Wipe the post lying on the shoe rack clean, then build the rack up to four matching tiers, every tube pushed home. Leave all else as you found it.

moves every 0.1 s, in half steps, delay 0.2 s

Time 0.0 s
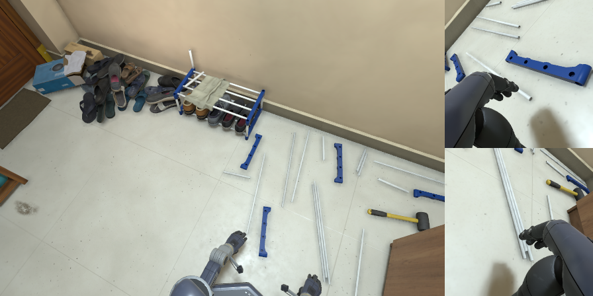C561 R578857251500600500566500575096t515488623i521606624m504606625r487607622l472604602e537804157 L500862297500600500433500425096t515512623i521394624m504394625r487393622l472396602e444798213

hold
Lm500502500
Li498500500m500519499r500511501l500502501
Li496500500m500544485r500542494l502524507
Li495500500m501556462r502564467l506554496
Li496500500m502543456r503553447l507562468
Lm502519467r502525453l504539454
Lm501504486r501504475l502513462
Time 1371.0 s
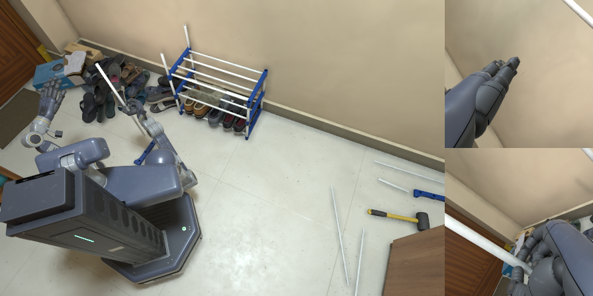C561 R355761456401502516516503599000t518536605i519557607m507545563r490543556l478542551e436809371 L303730442518556581487583446029t556396574i527357596m504347602r482355597l460377585e322790377

R478590524475478497500 L502596493489510506500
R479588519477476503500 L502600493489510506500
R480580513479474509500e517488530 L502600493486510505500
R482570509481476514500e511488527 L502600493486510505500
R485558506484478519500 L504600495489510506500
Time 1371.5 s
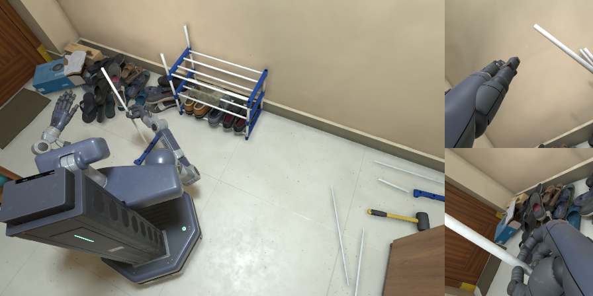C561 R349785462400506496498523597000t518536605i519557607m507545563r490543556l478542551e440807377 L304755440521564574479577440029t556396574i527357596m504347602r482355597l460377585e325802361

R488546504487482525500 L504600495489508506500
R494536505490486530500 L502600493486508505500
R497530502493492530500 L502598493489510506500
R500530503495496529500 L502600493489510506500e510508470
R500536503496498521500 L502600493488510507500
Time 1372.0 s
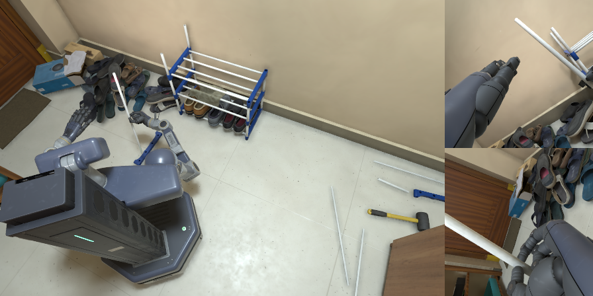C561 R345800463404484477473533590000t518536605i519557607m507545563r490543556l478542551e438805382 L305784438523573564469568433029t556396574i527357596m504347602r482355597l460377585e327808347

R501542502498500511500 L504600495488510507500
R501534502 L504600495488508504500
R500524500501500502500 L504598495488508504500
R500512500 L502598493489510506500
L502600493489510506500
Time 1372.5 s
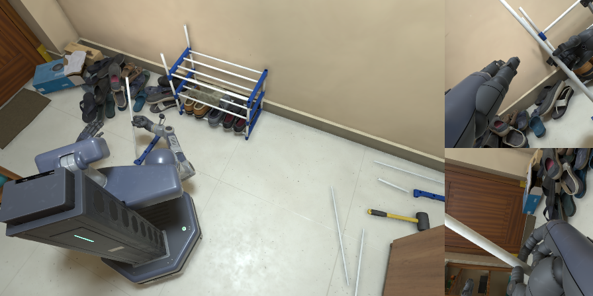C561 R345809464408468476466531589000t518536605i519557607m507545563r490543556l478542551e433806382 L305812436525581553460559430029t556396574i527357596m504347602r482355597l460377585e328810339

L502600493488508507500
L504598495488508507500
L504598495489510506500
L504598495489510506500
L504600495488508507500
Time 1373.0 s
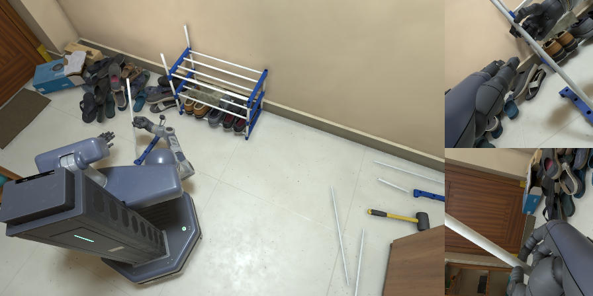C561 R345811464408468476466530589000t518536605i519557607m507545563r490543556l478542551e432805383 L306841434525588542450548428029t556396574i527357596m504347602r482355597l460377585e328810339

L501598494488508507500
L502594493489508506500
L504586495492508506500
L502566496494506505500
L500542497495504504500
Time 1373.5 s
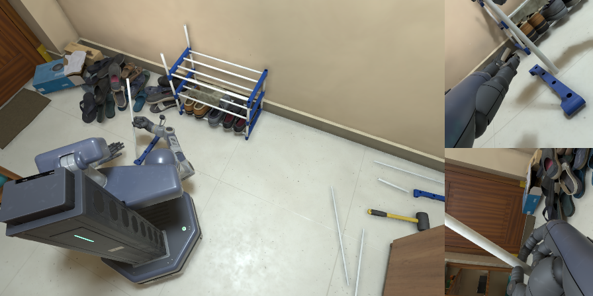C561 R345811464408468476466531589000t518536605i519557607m507545563r490543556l478542551e432805383 L307868432524593530442538428029t556396574i527357596m504347602r482355597l460377585e324808346

L502518499
hold
L500498500
hold
hold
